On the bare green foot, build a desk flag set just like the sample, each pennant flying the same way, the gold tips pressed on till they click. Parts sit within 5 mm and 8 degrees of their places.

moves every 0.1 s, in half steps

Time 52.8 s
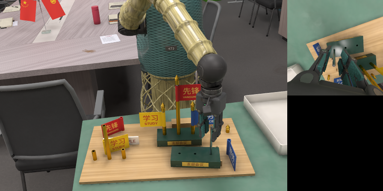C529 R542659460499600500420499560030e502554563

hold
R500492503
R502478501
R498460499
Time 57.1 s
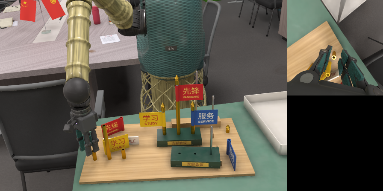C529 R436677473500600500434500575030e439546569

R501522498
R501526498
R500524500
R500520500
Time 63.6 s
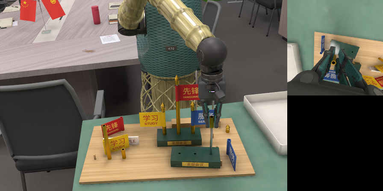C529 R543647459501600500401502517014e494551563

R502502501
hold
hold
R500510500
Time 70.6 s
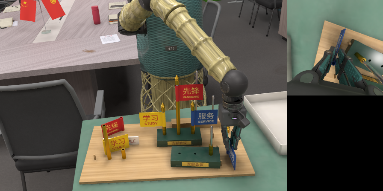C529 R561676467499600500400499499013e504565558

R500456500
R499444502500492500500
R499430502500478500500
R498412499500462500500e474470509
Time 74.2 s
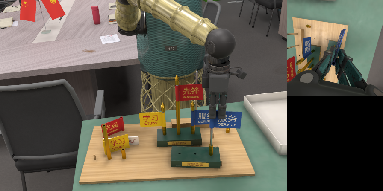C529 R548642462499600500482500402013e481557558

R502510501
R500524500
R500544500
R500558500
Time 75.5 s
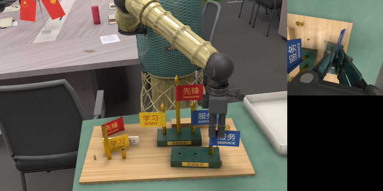C529 R548660462499600500482500402013e481564554

R500500500500500500517
hold
hold
hold
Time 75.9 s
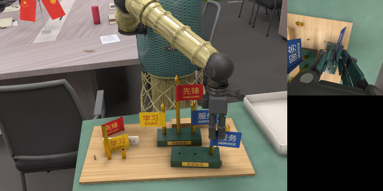C529 R548661462499600500482500402030e481564554

R499492502
R499478502
R502456501
R503432503500498500500
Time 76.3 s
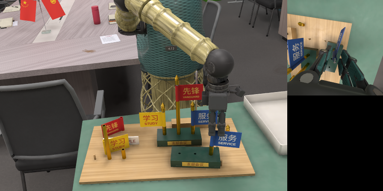C529 R548656462499600500482500402030e481562555

R505424518500496500500
R511432542500490500500
R518452567500484500500
R527474588502480501500e477446533
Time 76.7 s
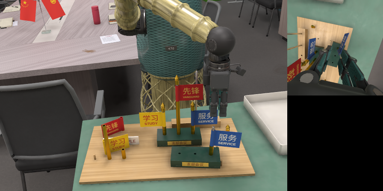C529 R550642470499600499490499401030e478551561

R529490600502474501500e475450531
R526496603502472501500e477452533
R522496605500472500500e477456533
R518498607500472500500
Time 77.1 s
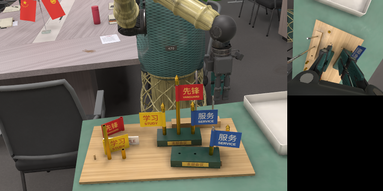C529 R556640493499600498510499400030e473540569

R515502607503472500500
R515510604503476500500
R511522587503482500500
R507536562503490500500
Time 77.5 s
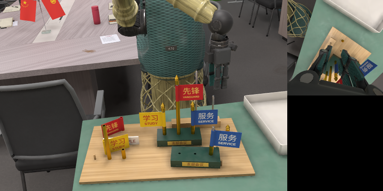C529 R559642515499600499527499404030e470532576

R504540535503496500500
R502534515e501510490
R502520504e498510490
R502512501500500500500e500508494
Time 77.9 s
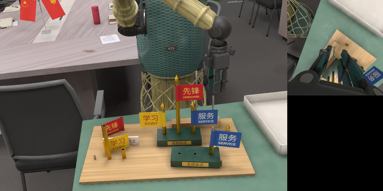C529 R560649519499600500529500404030e471533574

R500506500e500504497
hold
R500500500
hold
hold
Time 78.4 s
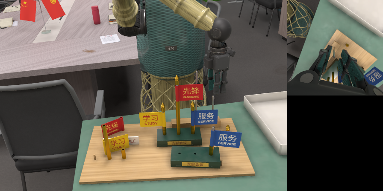C529 R560650519499600499529500404030e471533574

R502510501500498500500
R502522501
R500532500
R500536500
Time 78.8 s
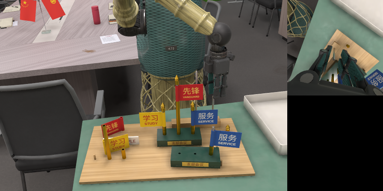C529 R560656519499600499530500405030e472535573

R500534500
R500528500
R500518500
hold
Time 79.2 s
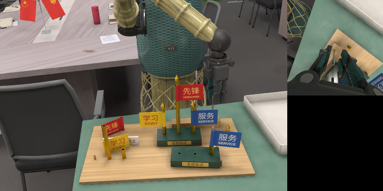C529 R560661519499600500530500405030e474537571

R502502501
hold
R500500500
hold
R500498500500500500470
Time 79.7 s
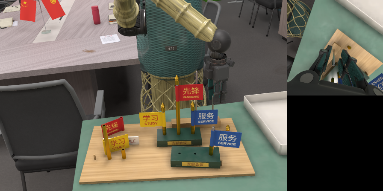C529 R560661520499600499530500405030e474537571

hold
hold
R500500500
R500498500
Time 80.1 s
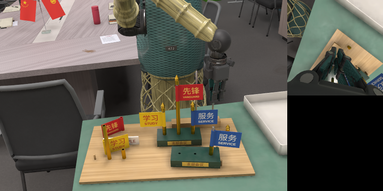C529 R560661519499600499530500405006e474537571

R500488500
R500474500
R500462500
R500452500
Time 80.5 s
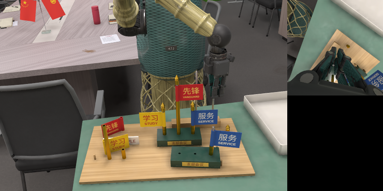C529 R560655519499600499530500405006e472535572

R502446494
R507444483e492492506
R517448456e504508493
R528458429e523524480
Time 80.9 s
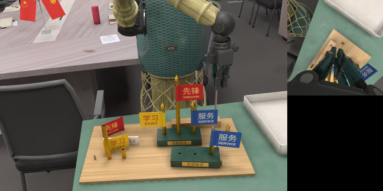C529 R562643512499600500530500405006e472534574

R531474410e535538469
R524488404e536546465
R495494403e516544466
R463494409e493538472
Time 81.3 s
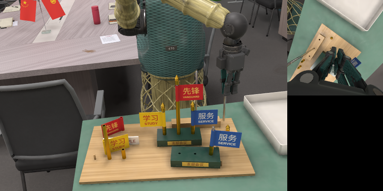C529 R564640492498600500530501405006e478543566

R434492423
R417494437
R409492449
R406494455
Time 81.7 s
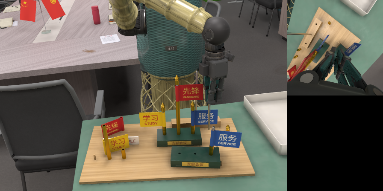C529 R546638479499600500530500405006e469547564

R402500459
R405508462e442516494
R414524464
R426540469
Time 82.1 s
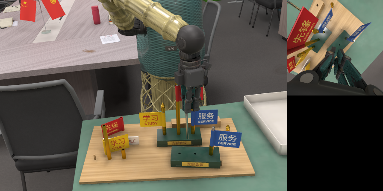C529 R526642470499600500530500405006e456550562

R455542482
R480538493
R494528498
R500518500
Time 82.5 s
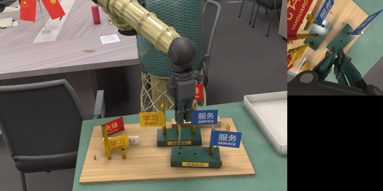C529 R521649469499600500530500405006e453554561

R502510501
R502504501
R502502501
hold
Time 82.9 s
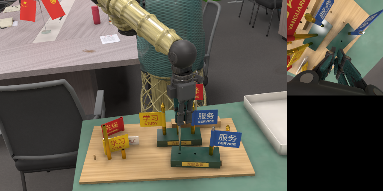C529 R521651469499600500530500405006e453554560

R500500500
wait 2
R498504496
R497508495
R497510495
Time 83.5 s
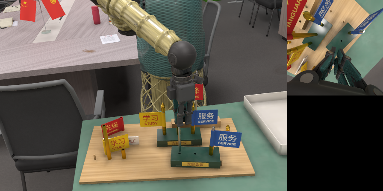C529 R521651468499600500530500405006e453555560

R498508499
R500508500
R500508500
R500508500
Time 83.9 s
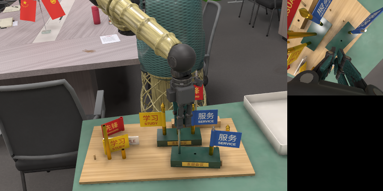C529 R521653468499600500530500405006e453556559

R500508500
R500506500
hold
hold
hold
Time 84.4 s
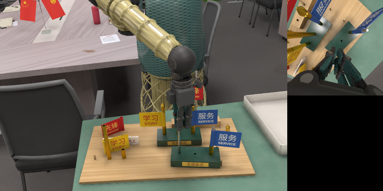C529 R520655468499600500530500405006e454557559

R502506501
R502514501
R502518501
R500516500e494512495
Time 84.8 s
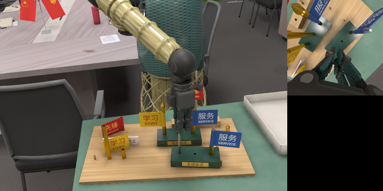C529 R521658468498600500530500405006e454558558

R500510500
R500506500
hold
R502504501
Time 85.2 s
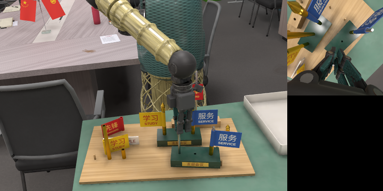C529 R521659468498600499530500405006e453559558

hold
hold
R500500500500500500500
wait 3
R500500500500500500523
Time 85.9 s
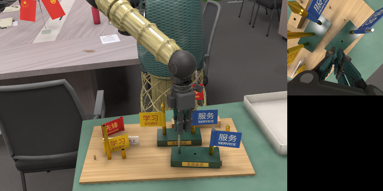C529 R521659468498600499530500405006e453559558

hold
hold
hold
R502494501
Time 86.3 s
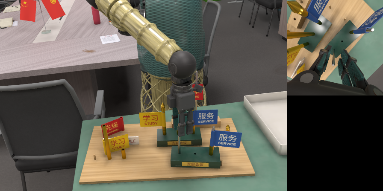C529 R521659468498600499530500405030e453559558

R502484501501500498500
R500466500
R496442499
R485432502
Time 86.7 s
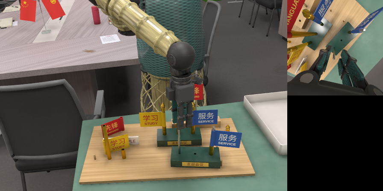C529 R520649468499600500530500405030e453556560

R461450508
R433480510e446486519
R411512510500498500500e429500517
R402532512500496500500
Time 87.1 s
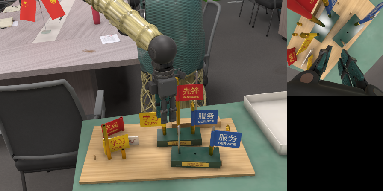C529 R504647470499600499531500405030e442552564

R400540513
R402542515502496501500
R403544516e429516517
R406548516500498500500
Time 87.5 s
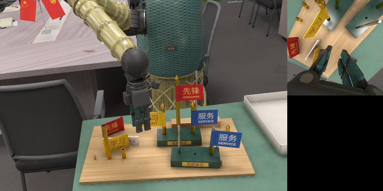C529 R482657473499600500533500406030e426554568

R415554515
R433562516
R460566510
R483560504
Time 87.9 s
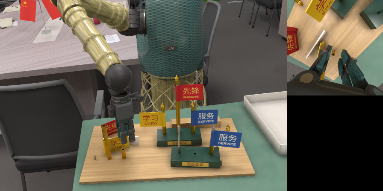C529 R470671476499600500534500406030e416559570

R494542500
R499524502500498500500e495518493
R500512503
R500508500
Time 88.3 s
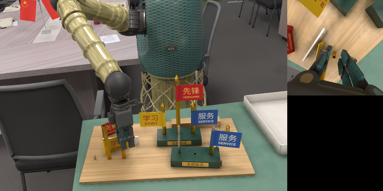C529 R469676476499600500534500406030e416563569

hold
hold
hold
hold
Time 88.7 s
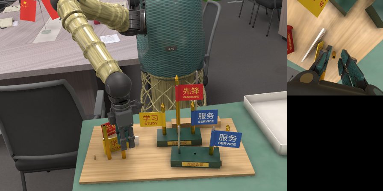C529 R469676476499600500534500406030e416563568

R502506501
R502514501
R502522501
R502526501
